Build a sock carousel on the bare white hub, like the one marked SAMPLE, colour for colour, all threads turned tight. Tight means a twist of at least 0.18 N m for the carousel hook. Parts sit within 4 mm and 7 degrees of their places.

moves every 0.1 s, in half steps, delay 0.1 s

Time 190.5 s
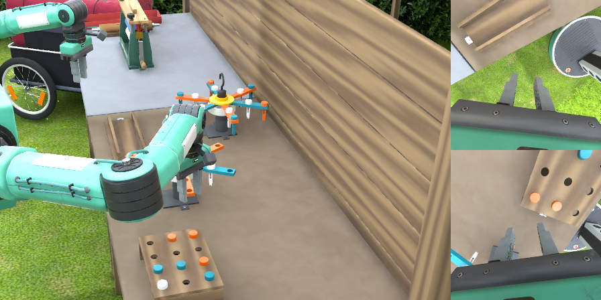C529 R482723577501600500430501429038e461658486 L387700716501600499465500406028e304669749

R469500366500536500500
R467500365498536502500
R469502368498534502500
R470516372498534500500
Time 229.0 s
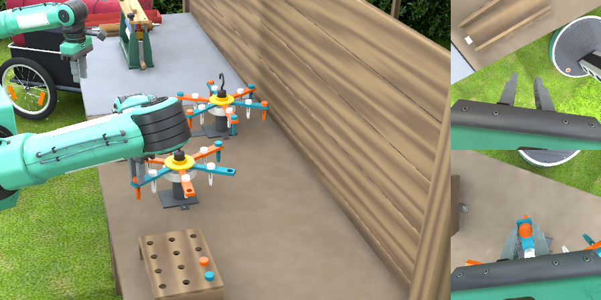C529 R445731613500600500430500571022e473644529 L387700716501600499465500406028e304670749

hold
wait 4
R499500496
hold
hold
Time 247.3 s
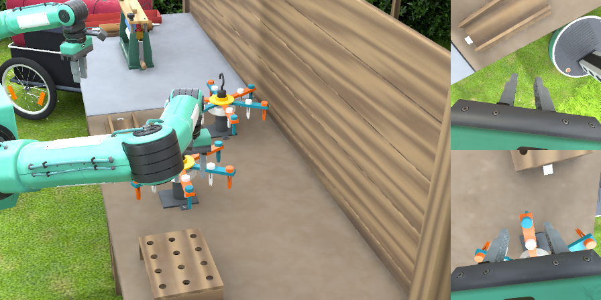C529 R481719601500600500403500475060e470650510 L387700716501600499465500406028e304669749

R528416402e459488419
R538450377498500500500e456514404
R543482366e454532403
R543498364
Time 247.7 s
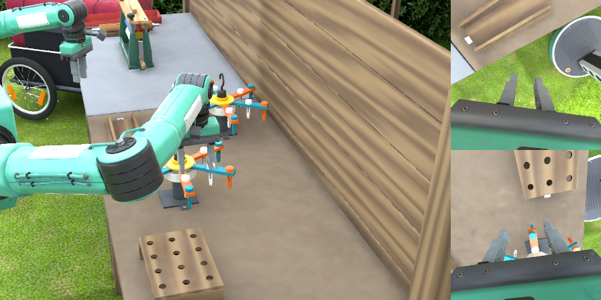C529 R488704580500600500403501475060e462648493 L387700716501600499465500406028e304670749

R541502366
R539500372
R537500381
R527500416
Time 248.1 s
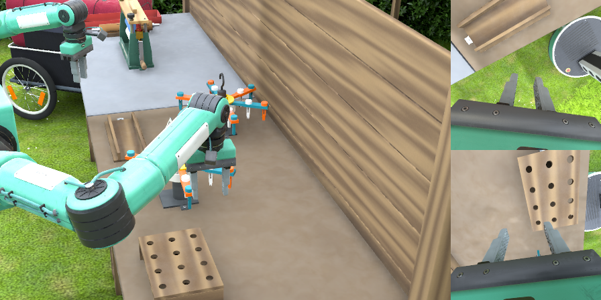C529 R497704552500600500403500474060e451659474 L387700716501600499465500406028e304670749

R515500452
R504500480
hold
hold
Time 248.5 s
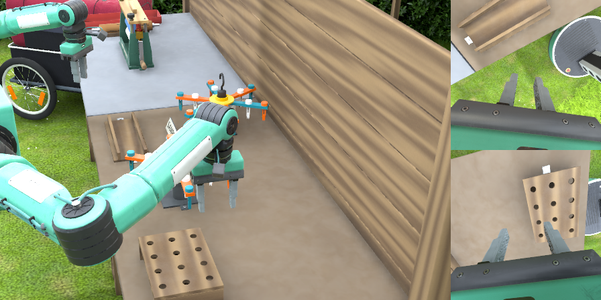C529 R500705543500600500403500474060e446663468 L387700716500600499465500406028e304670749

hold
hold
hold
R498498502
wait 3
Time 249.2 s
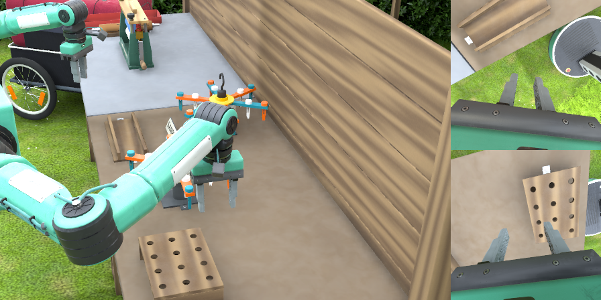C529 R500705543500600500403500474060e446663468 L387700716501600500465500406028e304670749

hold
hold
hold
hold
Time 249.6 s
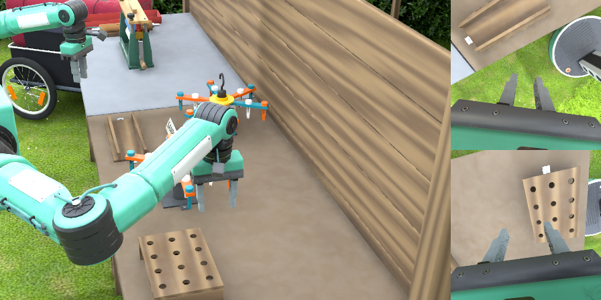C529 R500705543500600500403500474060e446663468 L387700716501600500465500406028e304670749

hold
hold
hold
hold
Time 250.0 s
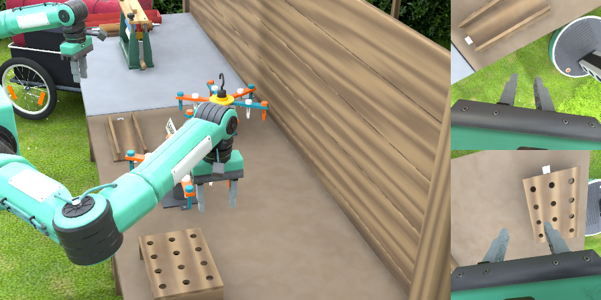C529 R500705543500600500403500474060e446663468 L387700716501600500465500406028e304670749

done
